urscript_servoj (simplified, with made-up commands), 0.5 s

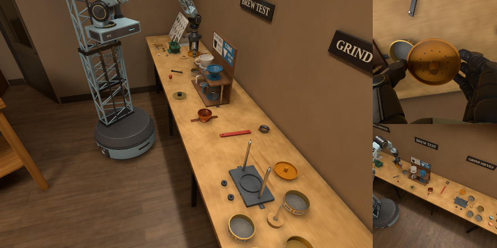R joints -41 56 24 96 -36 36 -47, 432 592 960, 0 0 -100, -66 75 0, 110, tips 0 -70 176, 30 56 178, 0 64 178, -30 55 178. Torso joints 709. Base. Camera 1692 -919 1738, -52 58 -63, 75 67 0
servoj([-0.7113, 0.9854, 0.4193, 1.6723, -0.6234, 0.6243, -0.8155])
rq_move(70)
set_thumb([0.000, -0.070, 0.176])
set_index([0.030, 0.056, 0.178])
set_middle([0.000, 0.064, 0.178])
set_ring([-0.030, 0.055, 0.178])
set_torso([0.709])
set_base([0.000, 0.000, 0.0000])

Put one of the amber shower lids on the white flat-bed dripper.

servoj([-0.4803, 0.8670, 0.4922, 1.7025, -0.5765, 0.7306, -1.0280])
rq_move(95)
set_thumb([0.000, -0.055, 0.176])
set_index([0.030, 0.047, 0.177])
set_middle([0.000, 0.056, 0.178])
set_ring([-0.030, 0.046, 0.177])
set_base([0.000, 0.000, -0.0001])
